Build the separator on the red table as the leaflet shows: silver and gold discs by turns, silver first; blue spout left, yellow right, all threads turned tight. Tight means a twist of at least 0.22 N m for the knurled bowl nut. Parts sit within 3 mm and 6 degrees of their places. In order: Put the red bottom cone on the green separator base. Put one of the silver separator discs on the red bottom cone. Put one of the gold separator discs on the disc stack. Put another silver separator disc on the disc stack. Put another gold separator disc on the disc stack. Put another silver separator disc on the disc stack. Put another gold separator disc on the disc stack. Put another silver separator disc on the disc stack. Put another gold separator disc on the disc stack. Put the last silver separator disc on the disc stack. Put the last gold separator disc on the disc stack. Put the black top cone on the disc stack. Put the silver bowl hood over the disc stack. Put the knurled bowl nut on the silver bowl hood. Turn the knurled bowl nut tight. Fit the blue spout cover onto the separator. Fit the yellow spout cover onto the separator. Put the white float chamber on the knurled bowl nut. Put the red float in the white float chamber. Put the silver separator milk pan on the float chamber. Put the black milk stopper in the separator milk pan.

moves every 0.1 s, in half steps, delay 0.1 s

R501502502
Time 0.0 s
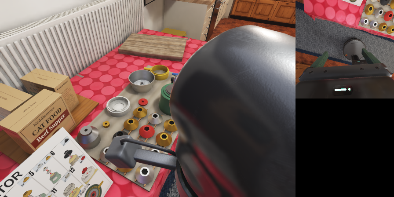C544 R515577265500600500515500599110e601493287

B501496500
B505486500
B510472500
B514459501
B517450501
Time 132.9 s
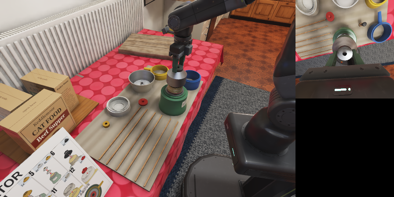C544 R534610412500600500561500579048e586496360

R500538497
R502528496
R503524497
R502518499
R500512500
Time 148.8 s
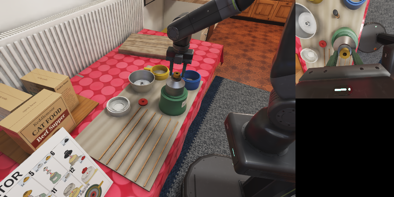C544 R534618412500600500598500482044e582498363

R502502499500394500500
R502502499500394500500
R500502497500394500500
R500500497500394500500
R502500499500394500500
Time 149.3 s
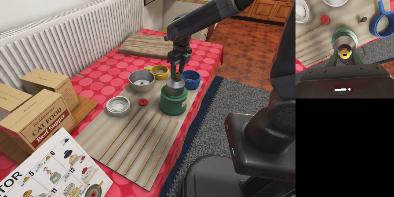C544 R534618412500600500568500573044e581498363

R502502499500394500500
R502502499500392500500
R502502499500392500500
R502502499501394502500
R502502499501394502500
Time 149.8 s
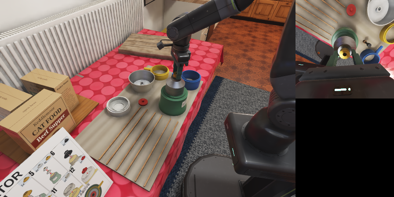C544 R534618412500600499474501597044e581498363

R502500499500394500500
R502500499502394499500
R502502499500394500500
R500502497500392500500
R500502500500394500500
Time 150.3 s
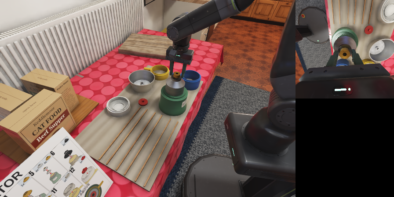C544 R534618412500600500405500531044e581498363

R502500499501394502500
R502500499501394502500
R502500499500394500500
R502502499500420500500
R502502499500464500500
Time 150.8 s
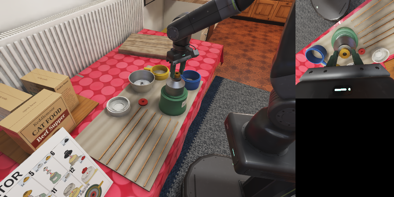C544 R534618412500600500421500438044e582498363

hold
R500502497500500500477
hold
hold
hold
hold
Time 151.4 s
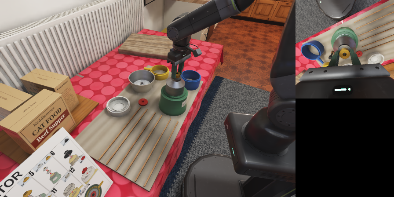C544 R534618412500600500427500432032e581498363

hold
hold
R502500499500528500500
R502500499500574500500
R502500499500602500500
R502500499500608500500
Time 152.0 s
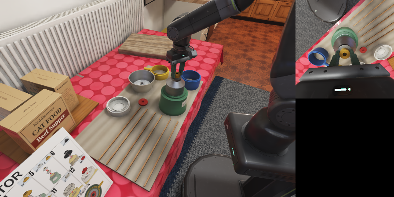C544 R534618412500600500408500462032e581498363

R500500497500608500500
R500500497500608500500
R499500498500610500500
R499500498500610500500
R499500498500610500500
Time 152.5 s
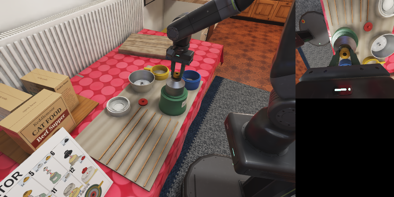C544 R534618412500600500419500559032e581498363

R499500498500608500500
R499500498500608500500
R499500498500610500500
R499500498500610500500
R499500498500608500500
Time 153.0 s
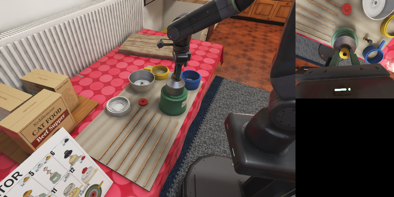C544 R534618412500600500509500600032e581498363

R500500500500608500500
R500500500500610500500
R500500500500610500500
R500498500500610500500
R500498500500610500500
